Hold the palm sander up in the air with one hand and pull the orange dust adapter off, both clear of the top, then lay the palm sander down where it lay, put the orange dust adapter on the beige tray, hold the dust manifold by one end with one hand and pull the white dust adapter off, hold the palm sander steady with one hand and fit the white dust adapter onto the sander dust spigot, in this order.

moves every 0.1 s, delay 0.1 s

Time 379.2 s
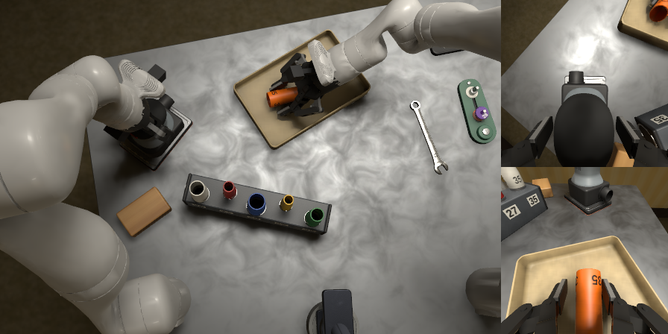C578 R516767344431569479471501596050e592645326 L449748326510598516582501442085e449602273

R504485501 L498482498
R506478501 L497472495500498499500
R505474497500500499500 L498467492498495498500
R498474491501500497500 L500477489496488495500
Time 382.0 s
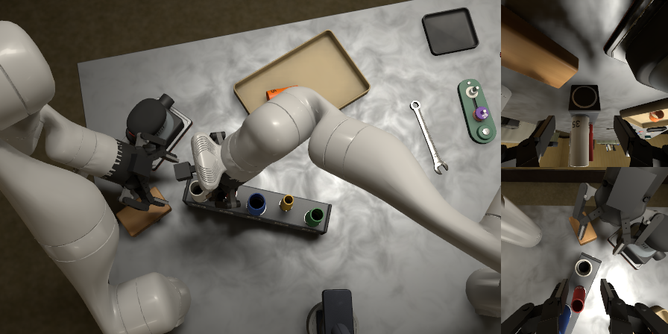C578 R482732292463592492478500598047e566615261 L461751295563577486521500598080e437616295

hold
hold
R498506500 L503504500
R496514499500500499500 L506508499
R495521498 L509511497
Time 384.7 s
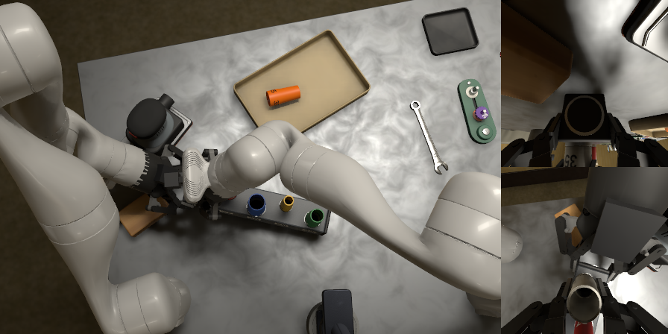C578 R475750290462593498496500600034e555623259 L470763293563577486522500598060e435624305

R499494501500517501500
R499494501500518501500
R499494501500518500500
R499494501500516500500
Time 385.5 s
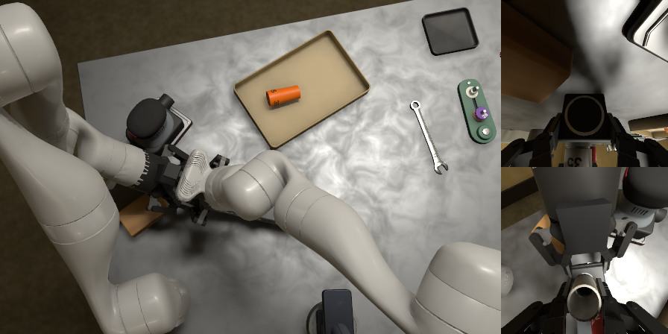C578 R475749290464593511531500595033e552624244 L470763293563577487521500598060e434624305

R499495500500482501500
R499495500500482501500
R499495500500482500500
R499495500500481500500
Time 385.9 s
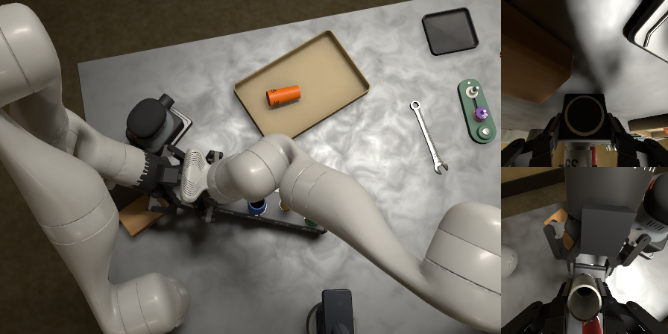C578 R475748290462593503507500600033e554623254 L470763293563577487521500598060e434624305

R499496500500482501500
R500497500500484501500 L500504500
R500498500500494501500
R500499501500506501500
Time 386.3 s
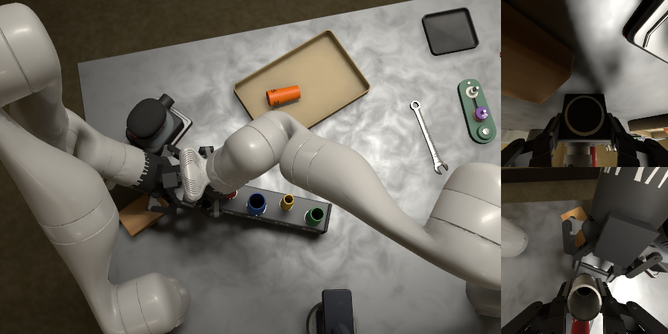C578 R475747290463593493481500598033e556623263 L470763293563577487521500598060e434624305

R500499500500513500500
R500499500500516500500
R500499500500517500500
R500499500500518500500
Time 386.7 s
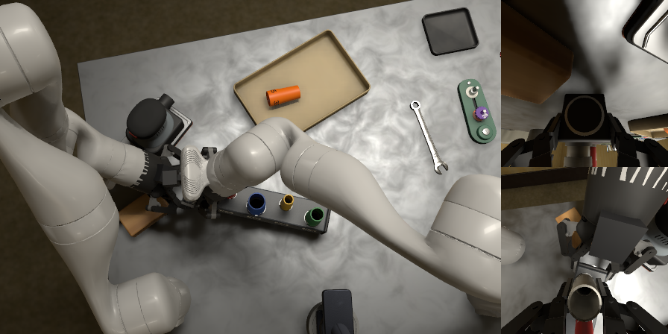C578 R475747290462593498496500600033e556622258 L470763293563577487521500598060e434624305

R500500500500518500500
R500500500500517501500
R500500500500517501500
R500501500500516500500
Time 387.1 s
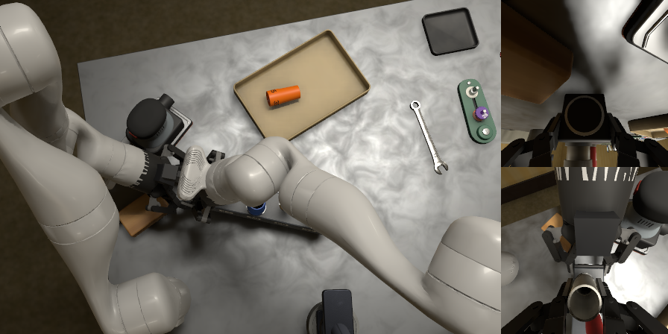C578 R475746290463592508522501598033e554622249 L470763293563577486521500598060e434624305

R500502499501506499500
R501503499501495500500
R501503499500488500500
R501502499500484500500
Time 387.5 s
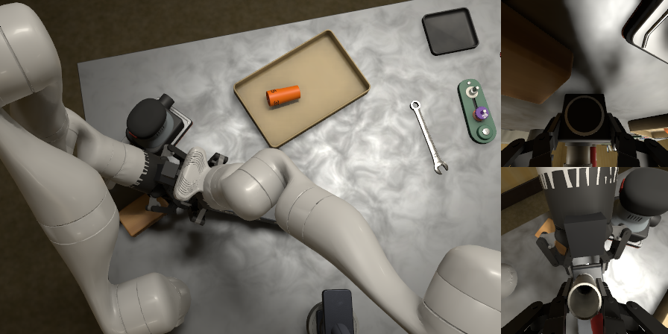C578 R475745290463592512531500595033e554623244 L470763294563577486521500598060e435624305

R501502499500483500500
R501502500499483499500
R502502500499483499500
R503503499500483499500
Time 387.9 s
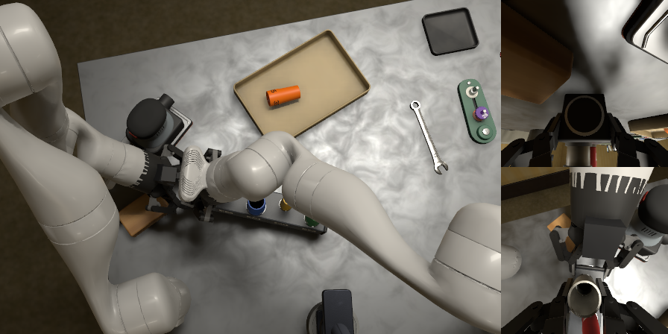C578 R474744290461592503506500600033e556621254 L470763294563577486521500598060e435624305

R503503499500483500500
R502500500500484499500
R501497501499491499500
R501495500
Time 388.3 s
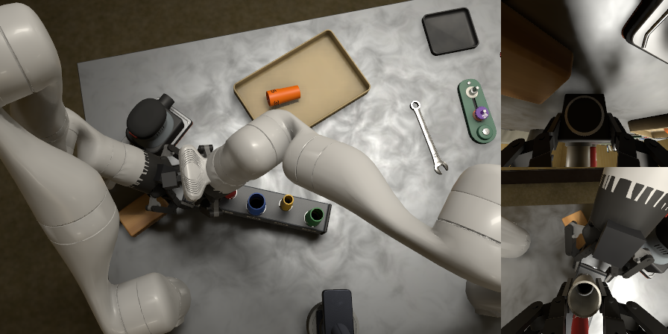C578 R475744290462592493481499598033e557622263 L470763294563577487521500598060e435624305

R500497499500500500500
R500499500
hold
hold
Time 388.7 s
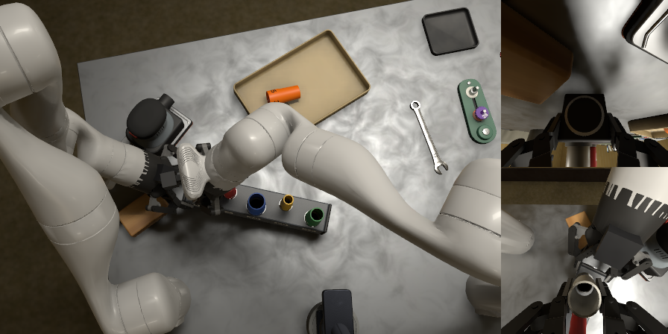C578 R475743290463593492478500598033e558622263 L470763294563577487521500598060e435624305

hold
L500502500
L501501500500500500523
L501500500
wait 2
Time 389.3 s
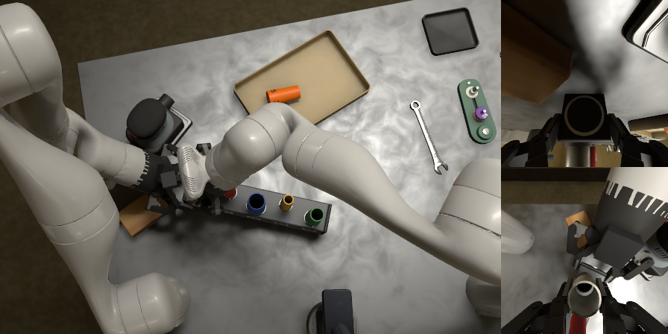C578 R475743290463593492479500598033e558622263 L470763294563577486521500598075e435624305

hold
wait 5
L499499500
L493492501
L486484503501500500503
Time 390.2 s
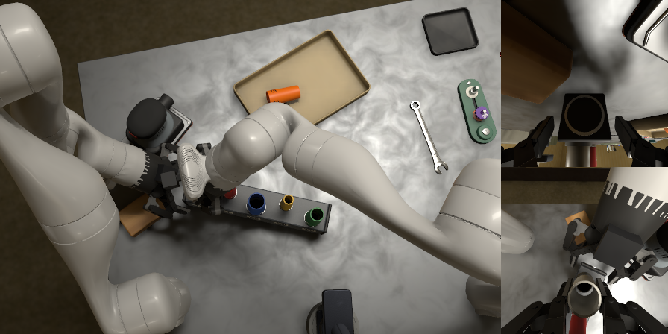C578 R475743290463593492479500598033e558622263 L470763293563577486521500598083e435624305

L482477505503503500500
L482473506506507501500
L487475507512512502500
L493480506517516503500
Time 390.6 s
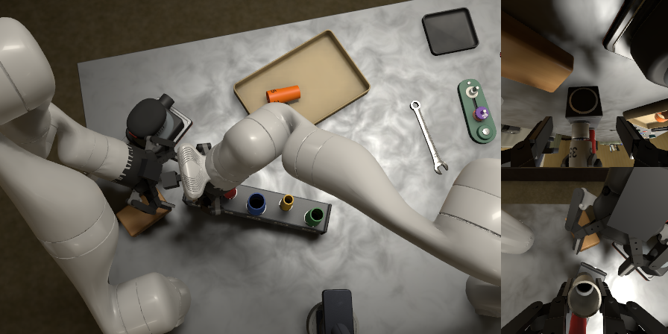C578 R475743290463593492479500598033e558622263 L463753295561578488525495597085e437616295

L496482505518519504500
L497482506518520504500
L497483506518520505500
L497483506517520505500
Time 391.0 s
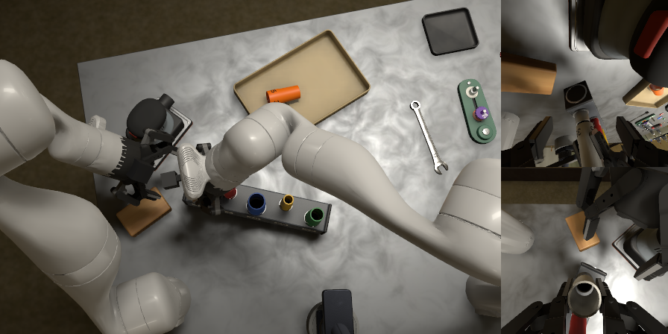C578 R475743290463593492479500598033e558622263 L461745298554584494551473581085e442606280

L496484507516520506500
L495486509516520506500
L494488510515521506500
L492491512515521507500
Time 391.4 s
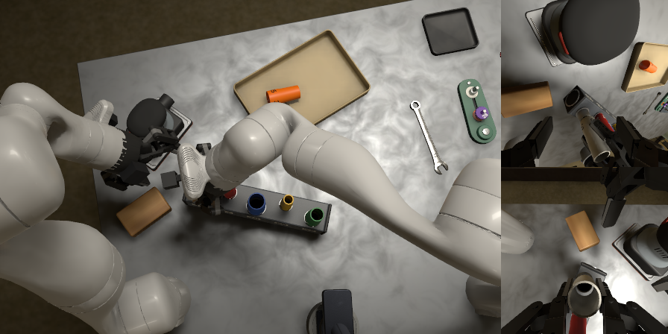C578 R475743290463593492479500598033e558622263 L459738301546589501576461552085e447600266

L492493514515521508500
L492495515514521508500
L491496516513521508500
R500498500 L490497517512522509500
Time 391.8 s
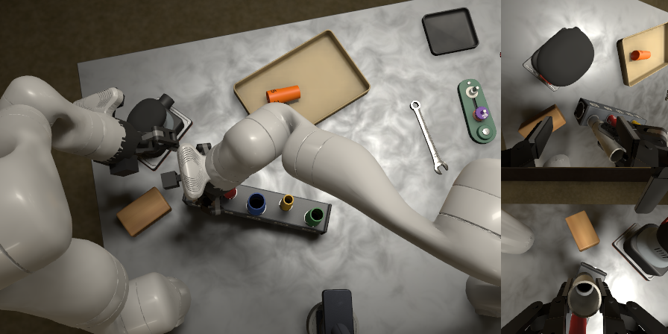C578 R475743290463593492479500598033e558622263 L455734307536593508592463515085e450598258

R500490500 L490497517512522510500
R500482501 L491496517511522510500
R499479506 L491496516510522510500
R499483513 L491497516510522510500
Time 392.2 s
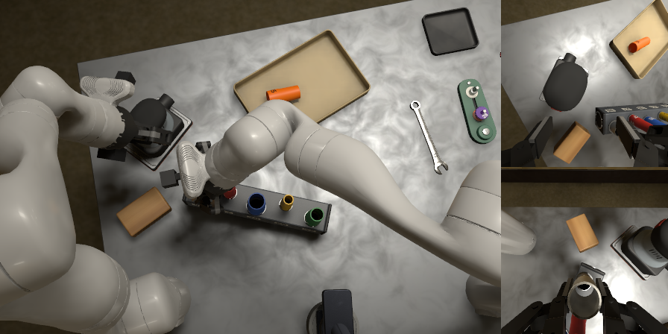C578 R475739290463592492479500598033e560620262 L451733314526595514595477477085e451598255

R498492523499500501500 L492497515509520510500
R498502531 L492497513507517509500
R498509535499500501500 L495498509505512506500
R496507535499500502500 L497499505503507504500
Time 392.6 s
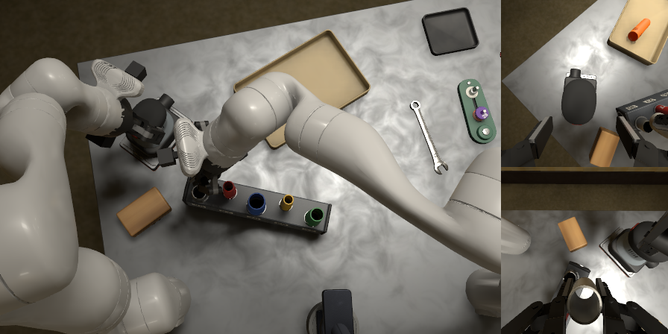C578 R474735300463592492479500598033e559621267 L447731321517596520584496446085e452597254

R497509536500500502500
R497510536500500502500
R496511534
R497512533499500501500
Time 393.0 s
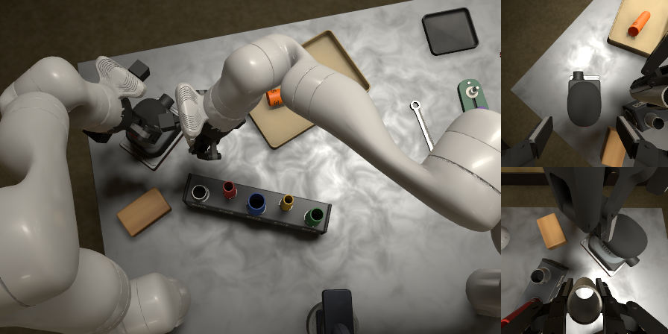C578 R473739316460591491478500598033e557628278 L447731322515597521581500441085e452597254

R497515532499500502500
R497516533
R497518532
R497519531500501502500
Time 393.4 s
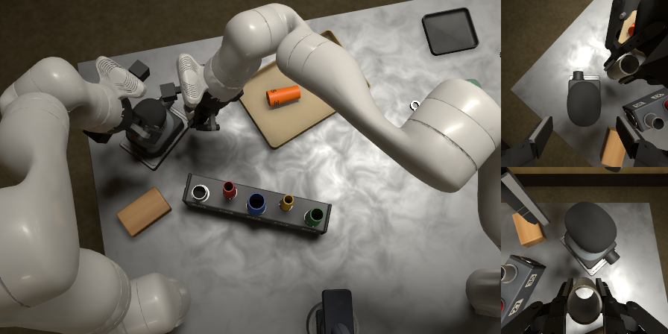C578 R471745330459591490478501598033e554637289 L447731322515597521581500441085e452597254

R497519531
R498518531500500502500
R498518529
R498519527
